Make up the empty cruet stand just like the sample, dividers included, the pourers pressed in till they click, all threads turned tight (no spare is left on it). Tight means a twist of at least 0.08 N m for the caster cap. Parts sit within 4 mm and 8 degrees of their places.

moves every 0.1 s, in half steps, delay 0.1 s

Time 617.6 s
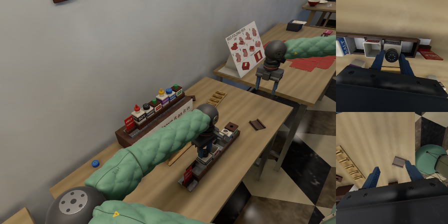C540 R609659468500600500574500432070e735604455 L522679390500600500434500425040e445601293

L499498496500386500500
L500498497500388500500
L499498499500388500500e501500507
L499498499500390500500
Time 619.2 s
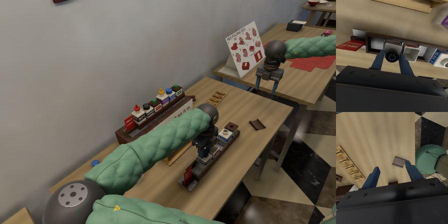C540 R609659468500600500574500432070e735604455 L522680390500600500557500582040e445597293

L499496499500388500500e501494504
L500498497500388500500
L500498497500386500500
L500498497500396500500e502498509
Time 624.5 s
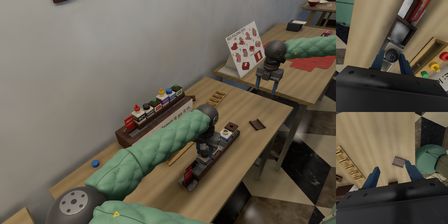C540 R609659468500600500574500432070e735604455 L522680390500600500411500545040e445603292

L500498497500422500500
L499498499500402500500e502500509
L499496499500402500500
L500496497500398500500
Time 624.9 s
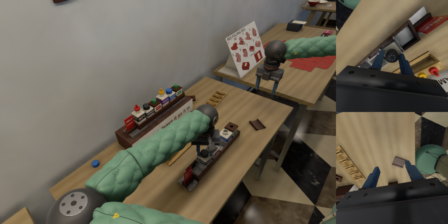C540 R609659468500600500574500432070e735604455 L522680390500600500400500492040e444602292

L500498497500400500500e504502510
L500498497500400500500
L500496497500400500500e504498510
L500498497500402500500
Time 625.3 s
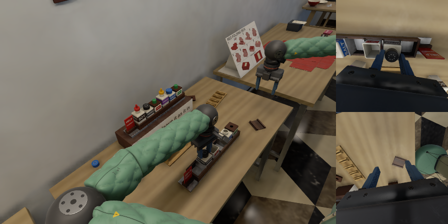C540 R609659468500600500574500432070e735604455 L522680390500600500431500427040e445602292

L500498497501400501500e504500510
L500500497500402500500
L500498497500400500500e504500510
L499496499500402500500
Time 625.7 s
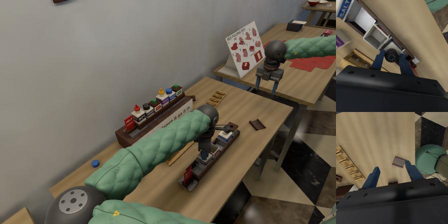C540 R609659468500600500574500432070e735604455 L522680390500600500496500400040e445601293

L500496497500398500500e504498510
L500498497500398500500
L500498497500406500500e504500510
L499498499500442500500
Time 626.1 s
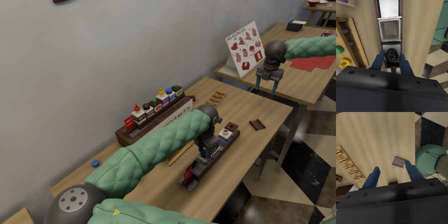C540 R609659468500600500574500432070e735604455 L522680390500600500564500423040e445600293

hold
hold
L500498497500500500491
hold
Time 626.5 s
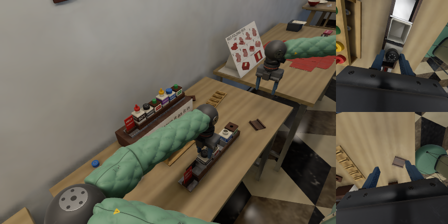C540 R609659468500600500574500432070e735604455 L522680390500600499576500435040e445600293

hold
hold
hold
L500496497501500499496
hold
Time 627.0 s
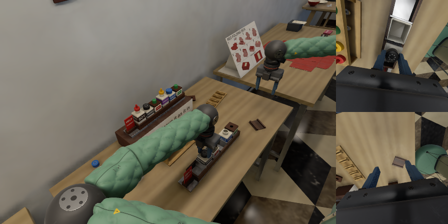C540 R609659468500600500574500432070e735604455 L522680390500600500576500435034e445600293

hold
hold
L500498497501544501500e502502509
L500498497501588501500
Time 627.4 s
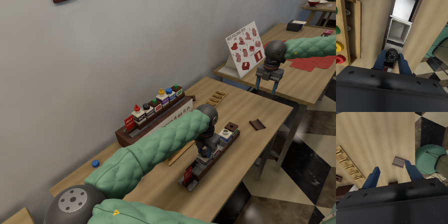C540 R609659468500600500574500432070e735604455 L522680390500600500569500427034e445600293

L499498499500610500500e501508507
L499498499500608500500
L500498497500608500500e500506506
L500498497500612500500
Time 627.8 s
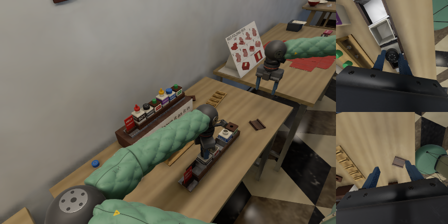C540 R609659468500600500574500432070e735605455 L522680390500600500497500400034e445601293

L500498497500612500500
L500498497500608500500e500508506
L500498497500610500500
L500496497500610500500e501504507
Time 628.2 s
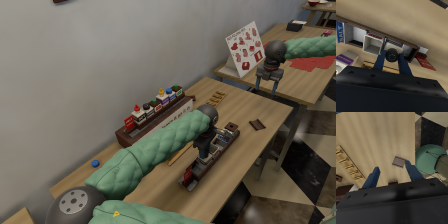C540 R609659468500600500574500432070e735605455 L522681390500600500426500433034e445602293

L500496497500612500500
L499496496500612500500e500506503
L499498496500610500500
L499498496500602500500e502508509
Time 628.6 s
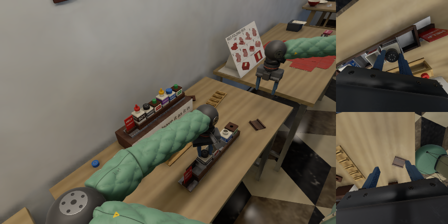C540 R609660468500600500574500432070e735605455 L522680390500600500400500506035e444603292

L499498499500566500500
L499498499500528500500
hold
hold
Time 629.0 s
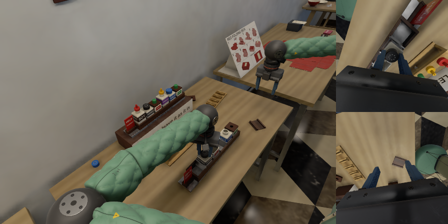C540 R609659468500600500574500432070e735604455 L522680390500600500406500535034e444603292

L500498497500500500510
L500498497500500500506
hold
hold
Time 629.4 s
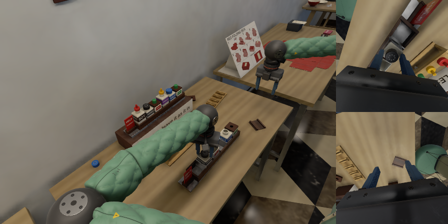C540 R609659468500600500574500432070e735604455 L522681390500600500406500535044e444603292

L500494497
L499480499
L497466497
L490460498501494501500
L478464496501486501515
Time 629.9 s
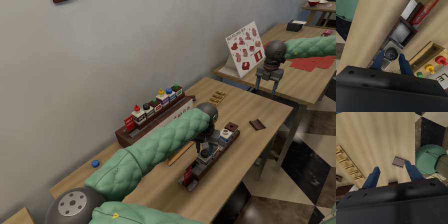C540 R609659468500600500574500432070e735604455 L521676390500600500406500535040e444601291

L449472494500470500500e493488466
L423476488500454500500
L406484485500444500500
L396488483500440500500
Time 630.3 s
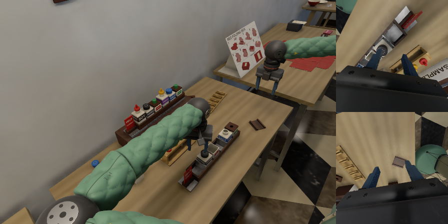C540 R609659468500600500574500432070e735605455 L509671388500600500401500510055e443599280

L395492484500438500500e492506443
L395494487500438500500e494502449
L397498490500438500500
L397500490500438500500
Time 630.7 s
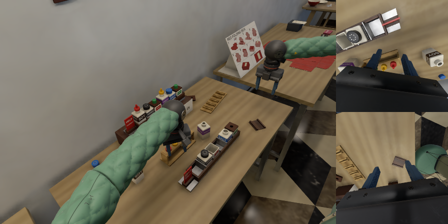C540 R609659468500600500574500432070e735605455 L487670386501600500406500466055e441600267

L394502492501436501500
L395502497500436503500e498506480
L397504501499438501500e499504493
L398504505500438500500e500502503
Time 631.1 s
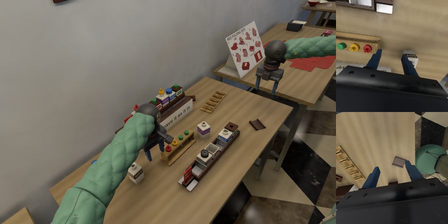C540 R609659468500600500574500432070e735605455 L465671385500600500432500427055e441602261

L396506507501438501500
L399506510501438501500
L396508515501436501500
L400510520499438501500
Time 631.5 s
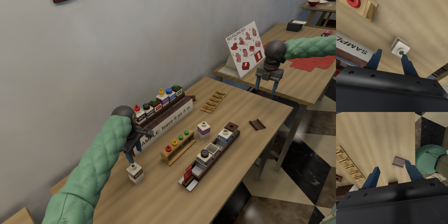C540 R609659468500600500574500432070e735605455 L443673387501600500472500404055e441603261

L400512523499438501500e500506545
L401516524501438501500e501502550
L402516526501438501500
L402518528501438501500
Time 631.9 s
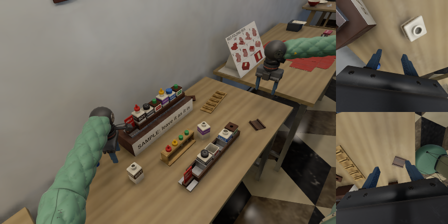C540 R609659468500600500574500432070e735605455 L422676391501600500517500401055e441604268

L403522533500440503500
L406528530500442503500
L419532526501448501500e507520574
L432534520501456501500
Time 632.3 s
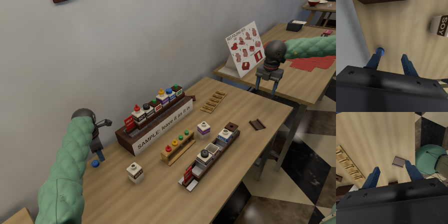C540 R609659468500600500574500432070e735605455 L401682398500600500557499418055e442608279

L453536513501470501500
L474538507500484500500
L489532502500492500500
L499522501
